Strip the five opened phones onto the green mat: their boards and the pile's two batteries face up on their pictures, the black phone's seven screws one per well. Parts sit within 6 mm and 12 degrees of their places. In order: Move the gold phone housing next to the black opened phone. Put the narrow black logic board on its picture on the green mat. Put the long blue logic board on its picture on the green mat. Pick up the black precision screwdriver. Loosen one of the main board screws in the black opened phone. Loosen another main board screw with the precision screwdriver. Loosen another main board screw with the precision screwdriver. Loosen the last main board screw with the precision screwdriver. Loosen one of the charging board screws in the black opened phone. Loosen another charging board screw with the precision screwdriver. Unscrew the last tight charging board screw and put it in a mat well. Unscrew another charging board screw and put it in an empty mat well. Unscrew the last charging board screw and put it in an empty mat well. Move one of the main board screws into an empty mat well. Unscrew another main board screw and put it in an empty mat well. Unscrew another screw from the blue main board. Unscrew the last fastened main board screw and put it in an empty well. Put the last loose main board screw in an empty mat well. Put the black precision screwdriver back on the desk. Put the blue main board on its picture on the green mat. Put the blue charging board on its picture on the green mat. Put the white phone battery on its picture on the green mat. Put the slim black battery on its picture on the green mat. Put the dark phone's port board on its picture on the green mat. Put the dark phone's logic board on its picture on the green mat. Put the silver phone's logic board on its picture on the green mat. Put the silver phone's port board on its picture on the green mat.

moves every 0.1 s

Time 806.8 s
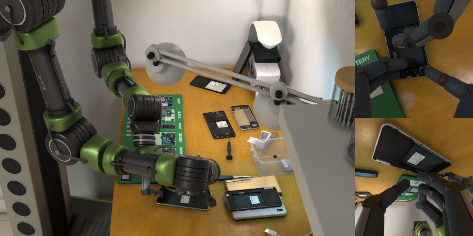C536 R507751520470579554413500450012t500485646i512514647m488514647e433715522 L492758520539591484453504412032t500525629i512482628m488471631e446715624

B496498500
B485492500
B472484500
B462479500
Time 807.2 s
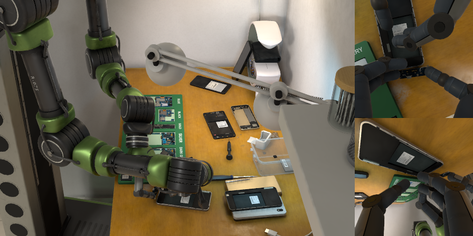C536 R500752518469579554413500450012t500485646i512514647m488514647e427715520 L485758518538591484453504412032t500525629i512482628m488471631e440715623

B461479499
B469483499
B484491500
L506501502
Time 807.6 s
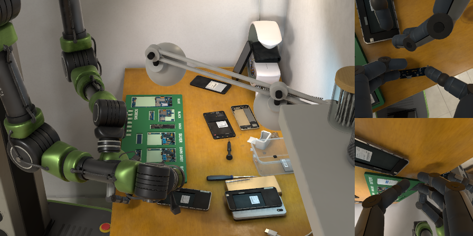C536 R485751513470579554413501451012t500485646i512514647m488514647e413715516 L470757513540590484453505412032t500525629i512482628m488471631e426715618

hold
hold
hold
hold
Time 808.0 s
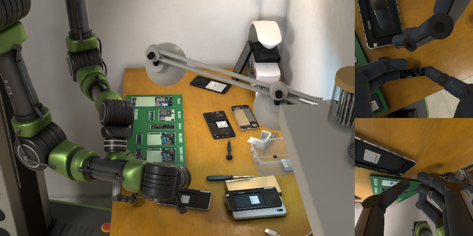C536 R488752514470579554413500450012t500485646i512514647m488514647e414715516 L473758514539591484453504412032t500525629i512482628m488471631e427715618

hold
hold
hold
Lm500513495
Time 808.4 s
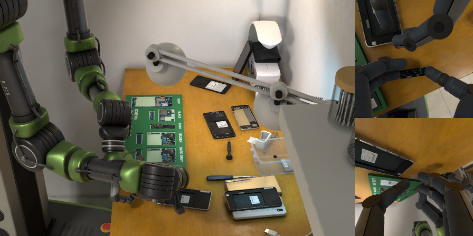C536 R488751514470579554413500451012t500485646i512514647m488514647e413715516 L472758514539591484453504412032t500525629i512482628m488471631e427715618

hold
hold
R500495501499500498500 L497497514500493499500
R501491501499501497500 L497494528501486499500
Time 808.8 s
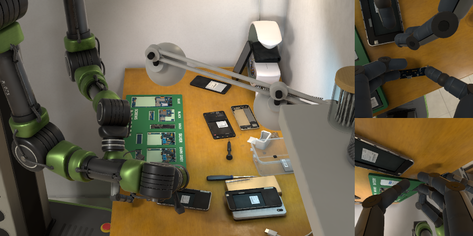C536 R488751514470579554413501451012t500485646i512514647m488514647e413715516 L472758516540591486457505410032t500525629i512482628m488472631e427716619

R503485502498501495500 L495492546501479499500
R503482502498502494500 L495491558501475499500
R505480501499501494500 L495493565501476499500
R506481500501501495500 L497494568501480498500
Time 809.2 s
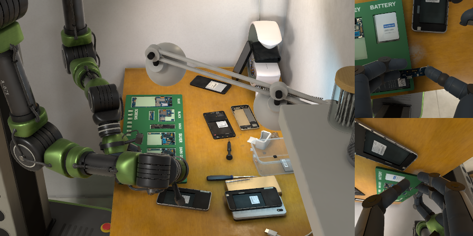C536 R489745514477582553413506452012t500485646i512514647m488514647e412715517 L471755535543590498482506402032t500525629i512482628m488472631e422717632

R508482500503500498500 L499496569501489498500
R509482499504499500500 L501498569500497498500
R510482499505499501500 L502500569500503498500
R510482499505499501500 L503502569500505498500
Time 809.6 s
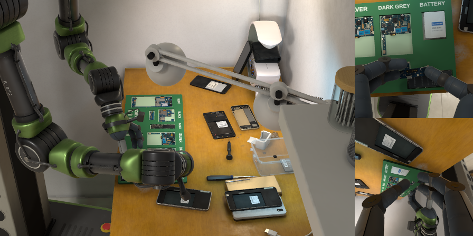C536 R493739513477579556413509452012t500485646i512514647m488514647e416715514 L472754559544590499486506401032t500525629i512482628m488472631e413714651

R510482499506499501500 L503503570500506498500
R510483498505499501500 L503503567500506498500
R508486498504499501500 L502502557500505498500
R506489499503499500500 L501501542500503498500
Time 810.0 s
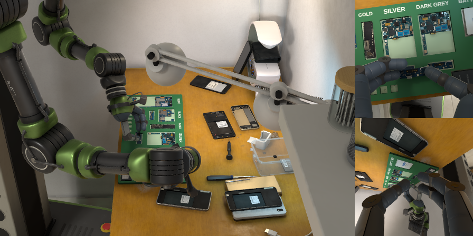C536 R496734513475576560413510451012t500485646i512514647m488514647e421713512 L473755580546589496480506402032t500525629i512482628m488472631e395707663

L501500524
R502497500 L500500511
R500499500
hold
